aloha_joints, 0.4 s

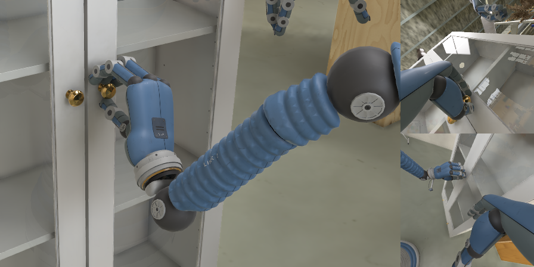R joints 170 -10 -15 145 -95 17 88, 422 -323 1180, -21 0 -98, 98 0 -21, 154, tips 26 -17 196, 37 167 198, 7 168 200, -22 168 194. L joints 76 -9 12 39 -54 87 -1, 856 -149 1049, 68 -73 -9, 19 29 -94, 24, tips 27 -48 198, 37 -97 199, 7 -99 199, -22 -95 194. Torso joints 406. Camera 706 1099 1618, -3 -89 -46, -100 -1 7
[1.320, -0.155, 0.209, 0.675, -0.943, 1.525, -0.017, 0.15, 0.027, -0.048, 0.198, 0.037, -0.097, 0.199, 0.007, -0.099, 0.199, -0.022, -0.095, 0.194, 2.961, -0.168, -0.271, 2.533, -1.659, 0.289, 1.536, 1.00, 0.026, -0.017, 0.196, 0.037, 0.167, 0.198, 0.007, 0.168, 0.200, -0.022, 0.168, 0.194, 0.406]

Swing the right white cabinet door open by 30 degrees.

[1.447, -0.106, 0.227, 1.038, -0.902, 1.663, -0.232, 0.06, 0.029, -0.072, 0.191, 0.036, -0.086, 0.195, 0.007, -0.093, 0.197, -0.022, -0.095, 0.194, 2.964, -0.169, -0.268, 2.537, -1.655, 0.288, 1.533, 1.00, 0.026, -0.017, 0.196, 0.037, 0.167, 0.199, 0.007, 0.168, 0.200, -0.022, 0.168, 0.194, 0.406]
